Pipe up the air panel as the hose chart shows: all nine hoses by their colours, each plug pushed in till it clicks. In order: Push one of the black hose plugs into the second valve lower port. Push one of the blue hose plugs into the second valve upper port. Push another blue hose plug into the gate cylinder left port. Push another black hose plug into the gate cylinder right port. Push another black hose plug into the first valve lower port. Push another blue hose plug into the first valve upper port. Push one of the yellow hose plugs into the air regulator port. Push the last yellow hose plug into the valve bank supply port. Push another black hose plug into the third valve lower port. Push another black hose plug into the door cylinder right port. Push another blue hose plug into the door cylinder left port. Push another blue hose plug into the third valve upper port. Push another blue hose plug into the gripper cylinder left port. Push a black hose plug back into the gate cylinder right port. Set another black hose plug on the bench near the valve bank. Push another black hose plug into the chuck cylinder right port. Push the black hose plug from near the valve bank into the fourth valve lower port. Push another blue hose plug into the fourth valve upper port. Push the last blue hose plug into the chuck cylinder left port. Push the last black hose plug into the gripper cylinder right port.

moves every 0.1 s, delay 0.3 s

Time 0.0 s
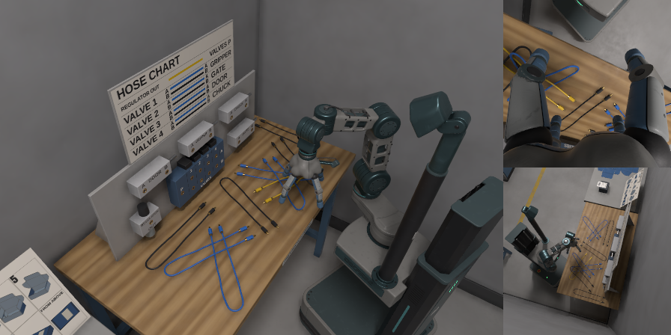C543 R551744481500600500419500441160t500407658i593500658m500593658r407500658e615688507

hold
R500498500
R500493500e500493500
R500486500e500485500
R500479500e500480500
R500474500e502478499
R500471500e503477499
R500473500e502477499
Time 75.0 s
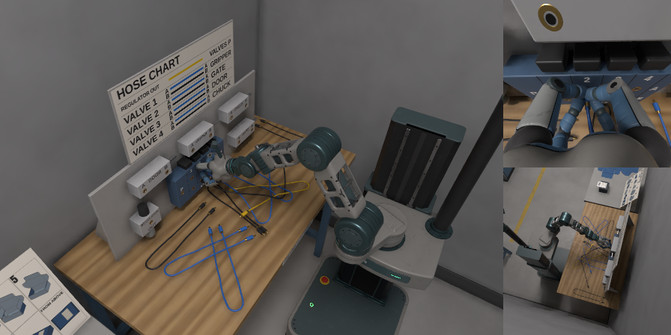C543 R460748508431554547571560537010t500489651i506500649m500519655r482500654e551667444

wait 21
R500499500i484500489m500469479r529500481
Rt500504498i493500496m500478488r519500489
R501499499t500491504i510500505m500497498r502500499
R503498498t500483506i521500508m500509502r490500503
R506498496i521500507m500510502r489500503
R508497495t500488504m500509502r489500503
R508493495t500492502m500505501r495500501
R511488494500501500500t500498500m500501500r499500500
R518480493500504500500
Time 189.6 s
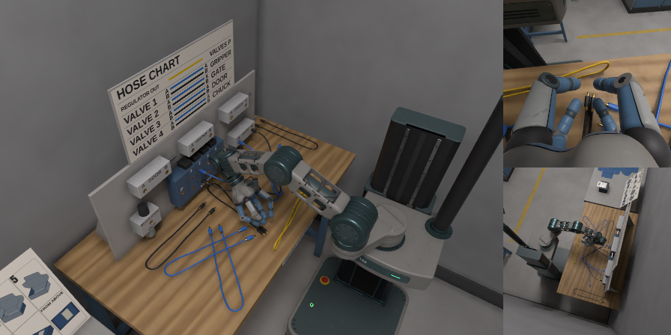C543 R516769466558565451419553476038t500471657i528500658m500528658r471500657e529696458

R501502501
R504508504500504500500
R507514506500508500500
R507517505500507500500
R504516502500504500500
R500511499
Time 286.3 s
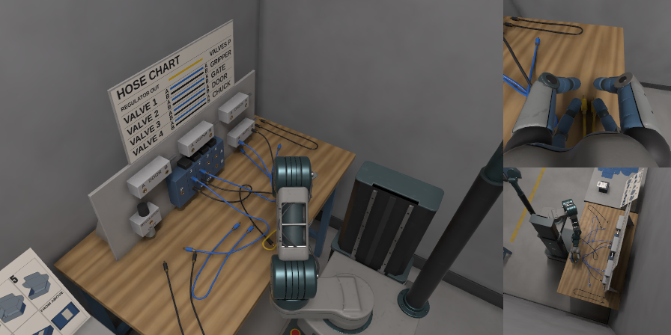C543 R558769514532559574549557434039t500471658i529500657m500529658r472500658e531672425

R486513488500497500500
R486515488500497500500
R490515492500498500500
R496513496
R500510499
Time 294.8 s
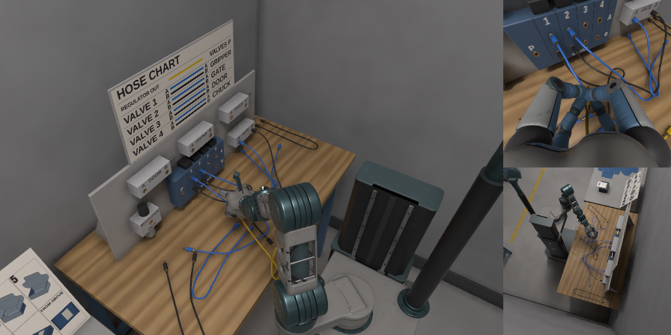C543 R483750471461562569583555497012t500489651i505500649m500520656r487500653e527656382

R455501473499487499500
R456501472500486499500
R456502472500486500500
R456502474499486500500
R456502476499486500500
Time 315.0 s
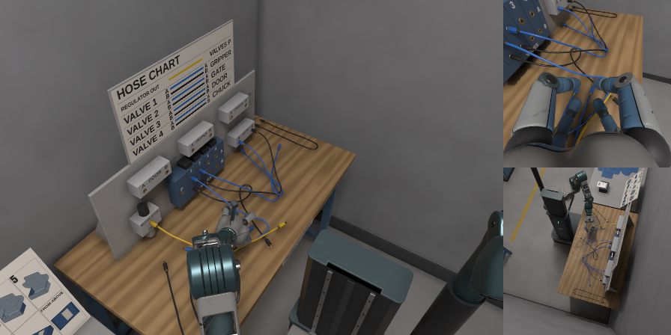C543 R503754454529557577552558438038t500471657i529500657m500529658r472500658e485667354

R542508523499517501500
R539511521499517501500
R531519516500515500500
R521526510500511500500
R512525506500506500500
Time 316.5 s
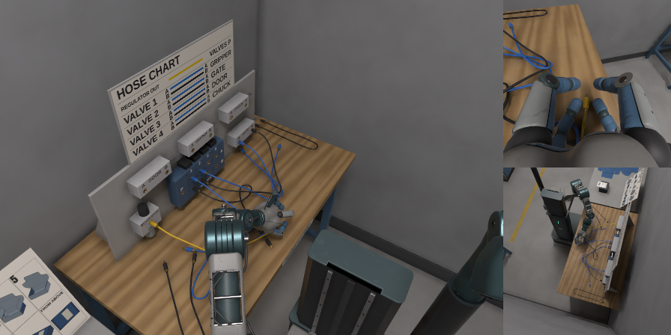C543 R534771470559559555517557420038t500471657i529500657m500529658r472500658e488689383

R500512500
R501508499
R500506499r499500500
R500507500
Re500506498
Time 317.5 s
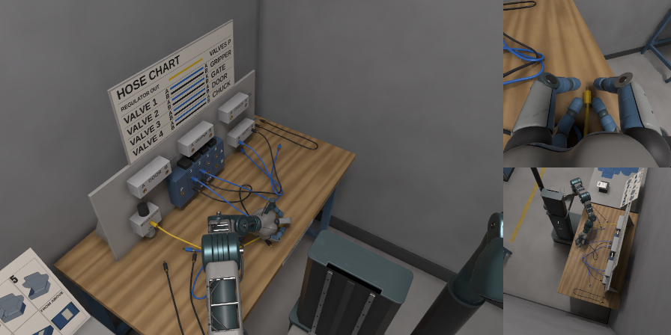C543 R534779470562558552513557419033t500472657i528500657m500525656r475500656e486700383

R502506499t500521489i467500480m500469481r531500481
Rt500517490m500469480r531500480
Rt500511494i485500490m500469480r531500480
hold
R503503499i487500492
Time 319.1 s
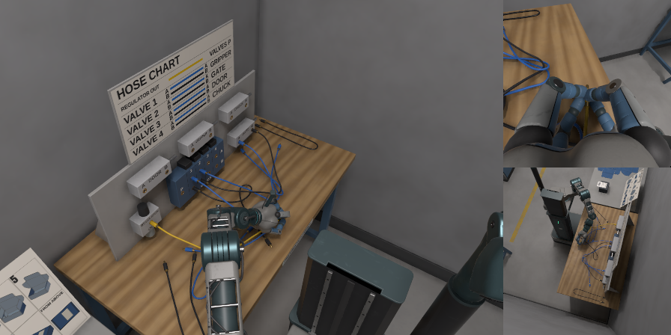C543 R534770470562559551513557419011t500488651i504500648m500518655r482500655e486694380

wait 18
R498495500500498500500
R495489501500494500500
R491480503500489500500
R488473503500485500500
R487469504500483501500
R486468504500482501500
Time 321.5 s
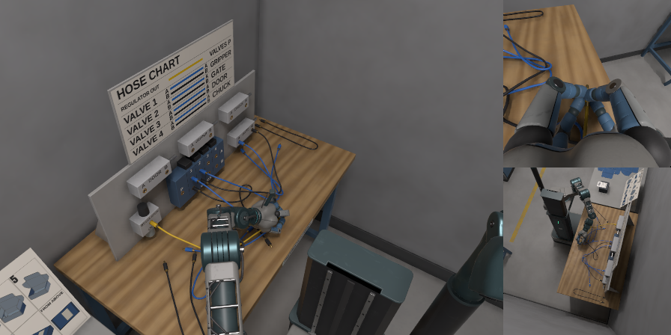C543 R531765471558559557520557420011t500488651i504500648m500518655r482500655e487690376

R486468505500482500500
R486468504499482500500
R485470504499482501500
R483474504500482501500
R478482503500482501500
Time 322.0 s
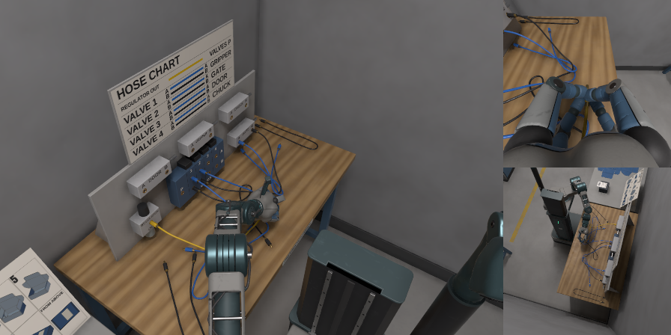C543 R523748474537559572545557431011t500488651i504500648m500518655r482500655e493676364

R472490503499481501500
R469496503499481500500
R468499503500481500500
R466500503500481501500
R466500503499482501500
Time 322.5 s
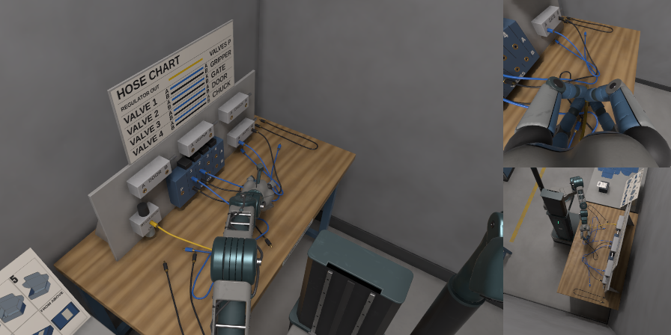C543 R511740475513560579563556447011t500488651i504500648m500518655r482500655e497671359

R467501502499482500500
R466501501500481500500
R466500501500481501500
R467500501499481501500
R467501501499481500500
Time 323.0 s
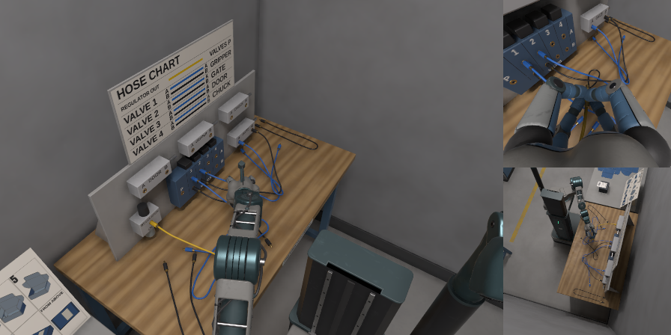C543 R492740477486560579578556471011t500488651i504500648m500518655r482500655e498671360

R467500501500482500500
R467501501500482501500
R470505500499481501500
R474512500499481500500
R479518499500482500500
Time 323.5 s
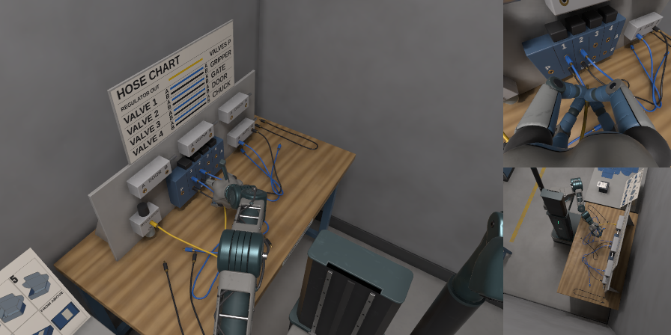C543 R472740477459561568583556501011t500488651i504500648m500518655r482500655e500675368

R481522500500482501500
R483523502500483501500
R482519506500487500500
R480514509500490500500
R482509509
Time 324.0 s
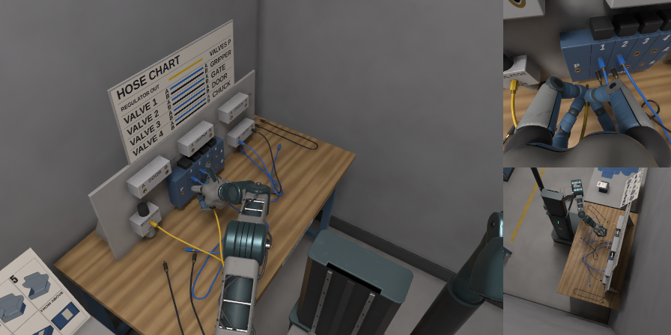C543 R459749477439561550578556528011t500488651i504500648m500518655r482500655e503684381

R488505508
R493501504500500501500
hold
R501500501500500500500
hold
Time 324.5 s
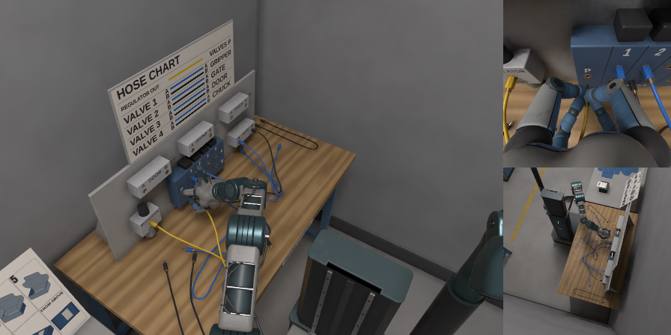C543 R451754480434561544575556535011t500488651i504500648m500518655r482500655e501689389

hold
hold
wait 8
R497500502501499501500
R495499505501498502500
R494499506501498502500e500510506
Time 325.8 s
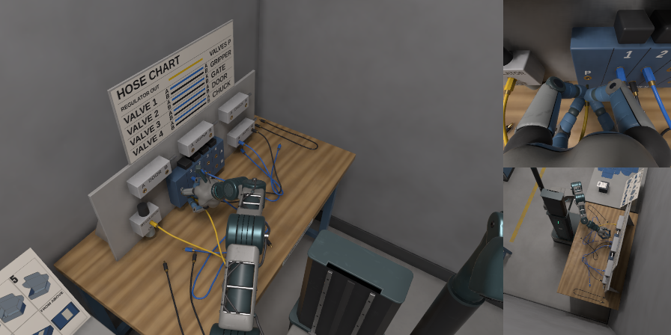C543 R451754481434561544575556535011t500488651i504500648m500518655r482500655e502689390

R495500505501499502500e500508505
R496501502e500504505
R498503502e499505501
R498502502e499504503
R497503500e499500503
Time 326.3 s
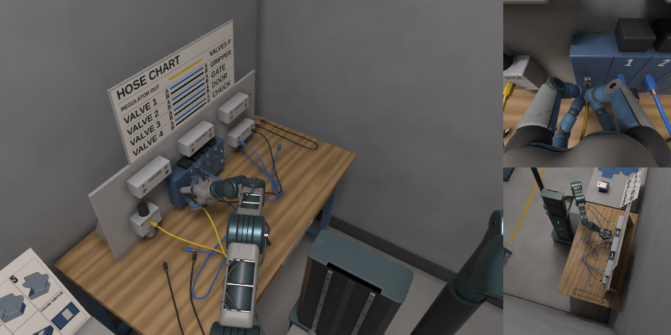C543 R448754483431558544573558537011t500488651i504500648m500518655r482500655e502693392

R499501501e499500500
R498498501
hold
hold
hold
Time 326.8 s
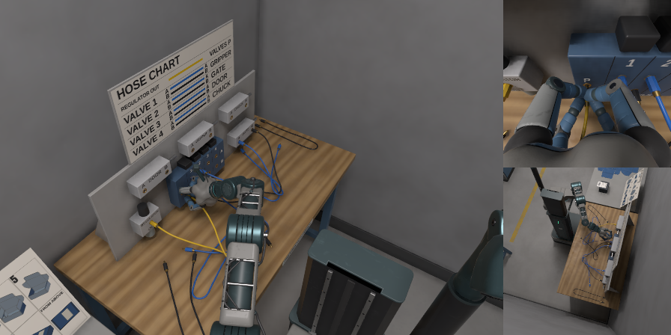C543 R447754484432558544573558537011t500488651i504500648m500518655r482500655e501693393

hold
hold
hold
hold
hold
R498500501
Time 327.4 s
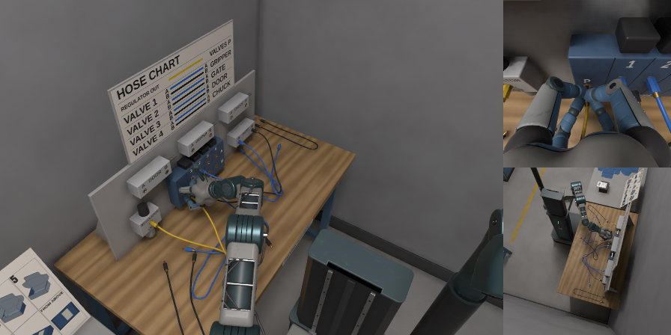C543 R447754484432558544573558537011t500488651i504500648m500518655r482500655e501693393

R496500503
R493500504
R491500505
R491499505
R491498505
R492499504
R492501503
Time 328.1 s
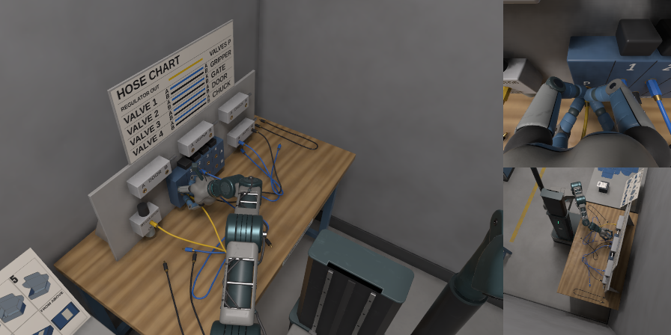C543 R446754485432559543573558537011t500488651i504500648m500518655r482500655e500694394

R495500502
R497500500
R498499500
hold
R499499501
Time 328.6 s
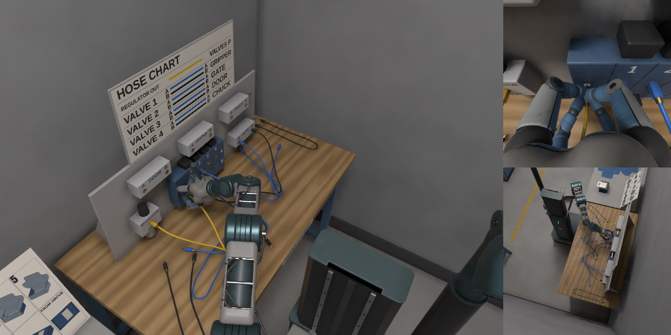C543 R445755485432559544573557537011t500488651i504500648m500518655r482500655e500694394

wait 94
R500499500t500510494i488500491m500470481r530500481
R501499499t500501500i500500499m500484491r516500491
R502499499t500489505i517500507m500502500r498500500
R503499498t500484506i523500509m500510502r490500502
R506499496m500510502r489500502
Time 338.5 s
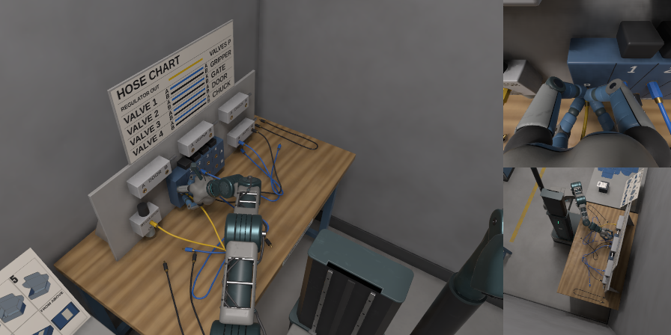C543 R446754485431558544573558537012t500488652i505500648m500518655r482500655e500694394

R507497495t500488503i512500504m500509502r490500502
R507494494t500492502m500504501r496500501
R510490494t500498500m500501500r500500501
R514481492500504500500t500501500m500499500r502500500
R515475489500507500500t500503499
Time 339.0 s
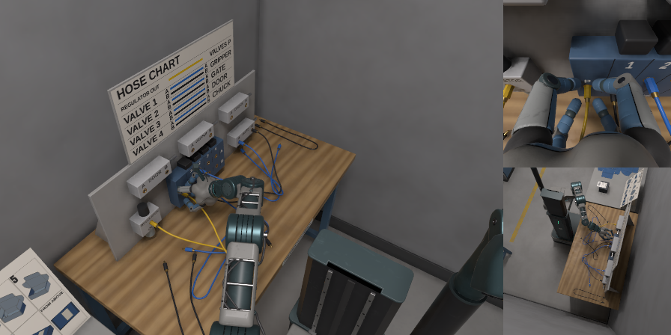C543 R449752483431558544573558537041t500469658i528500657m500529658r470500658e501692392

R512473485500511500500
R508476483499515500500
R502483478500516499500
R498491471500517499500
R498497465499518499500
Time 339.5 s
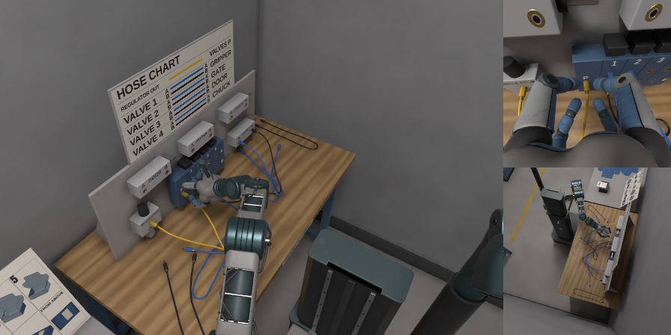C543 R455741477439558554577558525038t500472657i528500657m500529658r471500658e500680378

R498499462499518499500
R499500460500518499500
R499501460500518499500
R499504461500518499500
R500508464499518499500
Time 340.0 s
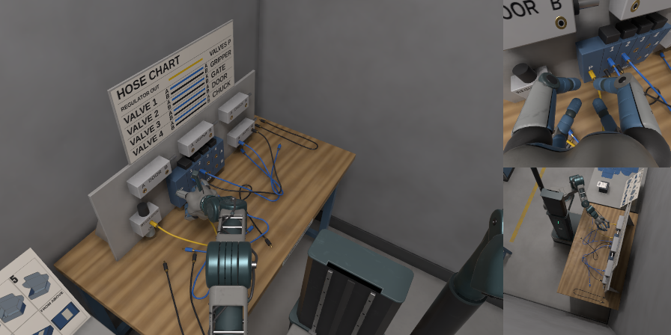C543 R455739457461558572581558497038t500472657i528500657m500528658r472500658e492668351

R500517468499518499500
R500526473500518499500
R499533478500518499500
R499536480500518499500
R500536481500516499500
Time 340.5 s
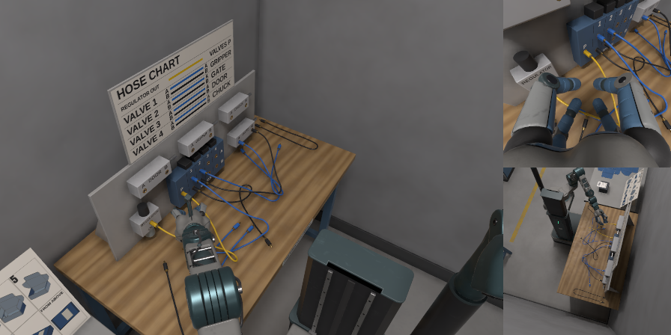C543 R456745441483559579577558474038t500472657i528500657m500528658r472500658e485665334

R500533483500512499500
R500526488500508499500
R499518492
R499509496
hold
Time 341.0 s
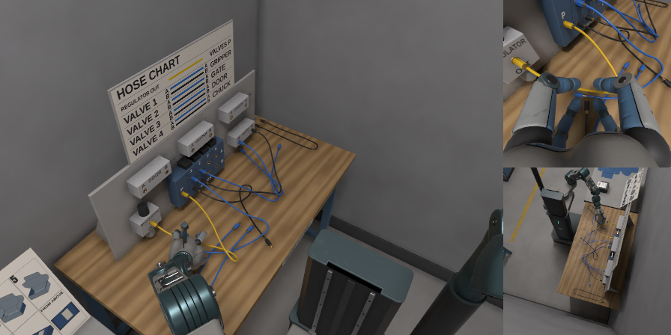C543 R456763432503559581569557455038t500472657i528500657m500528658r472500658e473673334

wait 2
R499500499
R499500498 B498500500
R498500496 B496500500
R497500496 B495500500
R496500494 B493500500
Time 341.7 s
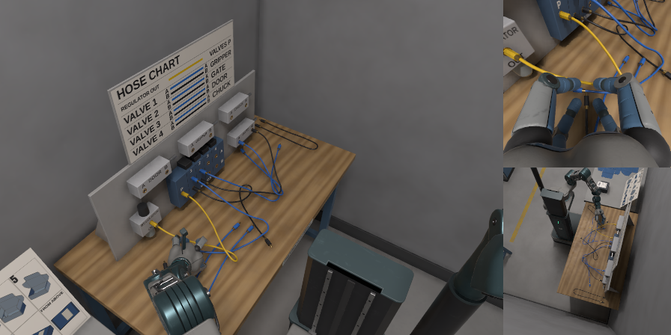C543 R456765431504559581569557455038t500472657i528500657m500528658r472500658e472675335

R495500493 B492500500
R495500492 B491500500
R494500490 B489500500
R494500490 B488500500
R494500490 B487500500
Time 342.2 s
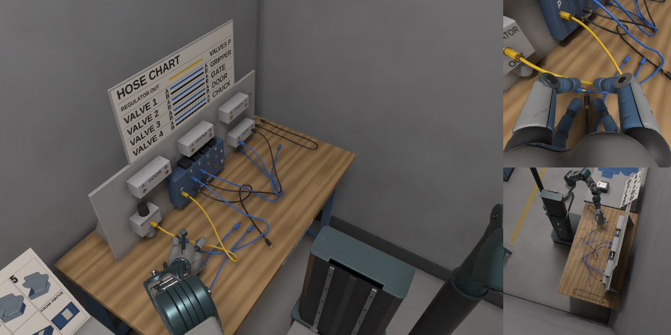C543 R456765431504559581569557455038t500472657i528500657m500528658r472500658e473675336

R492500488 B486500500
R492500487 B486500500
R492500487 B485500499
R491499487e499505487 B484500499
R492500487 B484500500
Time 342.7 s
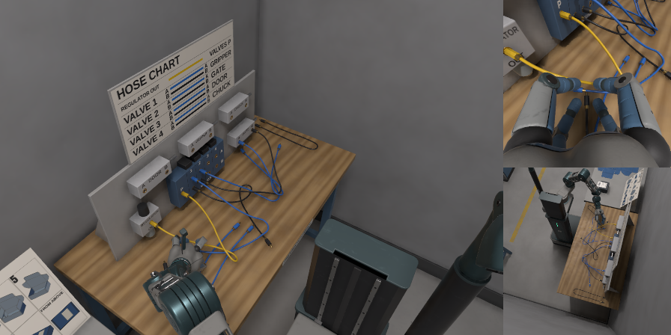C543 R456765431504559581569557455038t500472657i528500657m500528658r472500658e475675337

R492500486 B484500500
R490499485 B484500500
R491500486 B484500500
R492500486 B484500500
R491500487 B484500500
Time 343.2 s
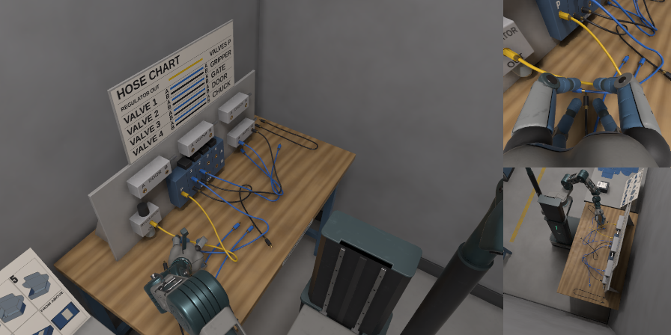C543 R456765431504559581569557455038t500472657i528500657m500528658r472500658e480676338

R492500488 B485500499
R493500488e509517485 B486500499
R492500488e508517486 B487500500
R493500488e504511489 B487500500
R493500490e501507492 B488500500
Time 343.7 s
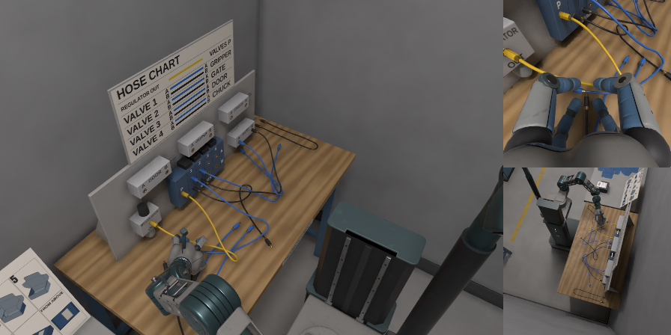C543 R456765432504559581569557455038t500472657i528500657m500528658r472500658e487683338

R495501491e501507493 B490500500
R495499492e501504494 B491500500
R495500493e501506495 B492500500
R497500495e501505496 B493500500
R498500496e500501497 B495500500
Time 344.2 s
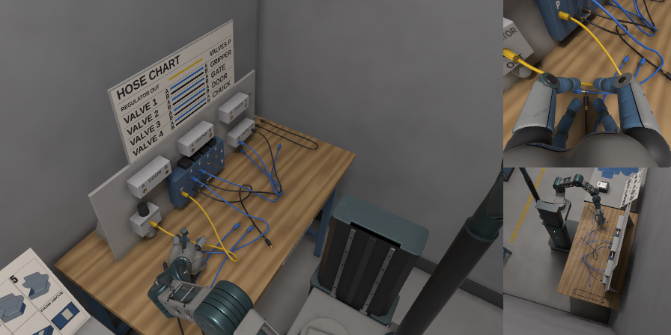C543 R457765431504559581569557455038t500472657i528500657m500528658r472500658e492687338

R498500497 B497500500
R498500498 B498500500
hold
hold
hold
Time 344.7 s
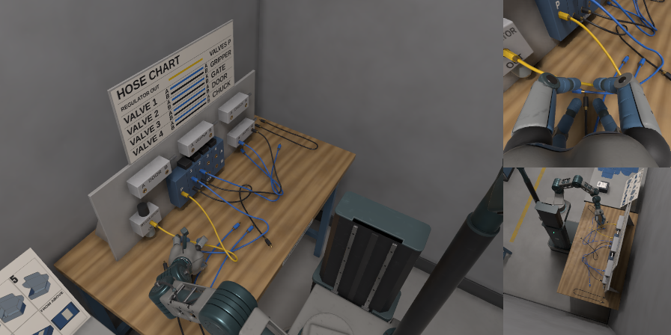C543 R457765431504559581569557455038t500472657i528500657m500528658r472500658e493688339

R499508499e501506499
R499516498500499500500e503515499
R499522498500498500500e504522500
R499524498e503524500
R499522500500499500500e504522500
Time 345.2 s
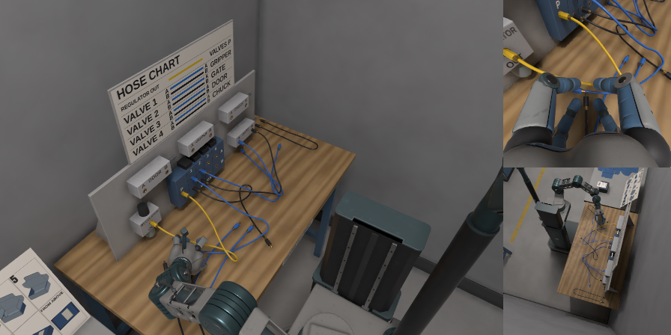C543 R456768431504559581569557455038t500472657i528500657m500528658r472500658e493691339

R499516502e503516501
R501510505
R500505507
R500503506
R500503504
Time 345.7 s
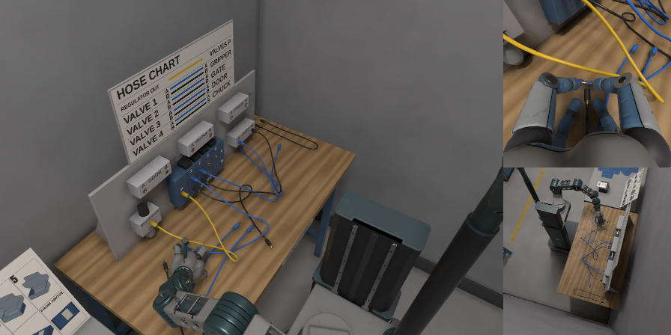C543 R456778431502559581570557456038t500472657i528500657m500528658r472500658e494701340

R500504502
R500507501
R500507501r499500500
R500507501m500502501r498500500
Rm500503501r497500500
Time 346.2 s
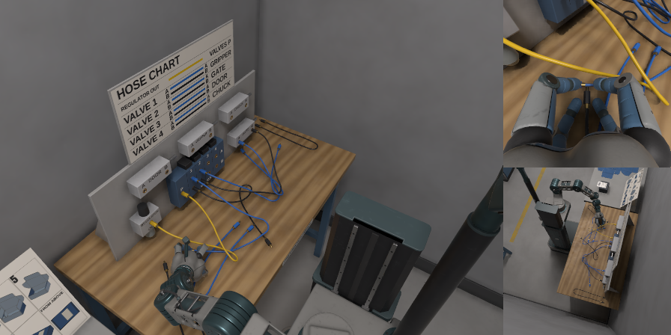C543 R456779433503559581570557456036t500472657i528500657m500527657r473500657e493702341

Rt500505500i494500500m500497501r504500501
Rt500503500i497500499m500499500r501500500
R499507501t500508497i486500495m500489496r511500496
R499507501t500516492i476500487m500478489r522500488
R499506501t500522487i467500479m500469481r532500480
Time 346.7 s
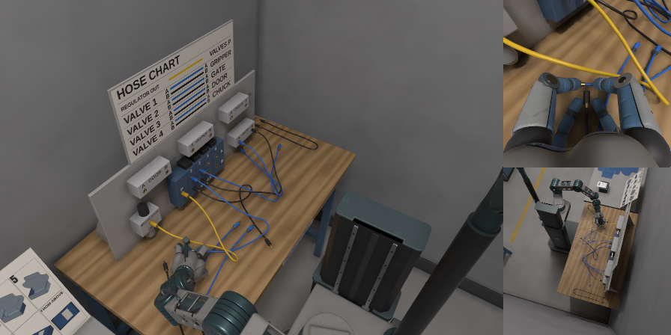C543 R456779433503560580570556456029t500475657i525500657m500523656r477500657e493702341

Rt500517490i474500483m500471481r531500480
Rt500510495i484500490m500471482
Rt500510495i486500491m500474483r529500481
hold
R499501501t500511494i485500490m500473483r530500481
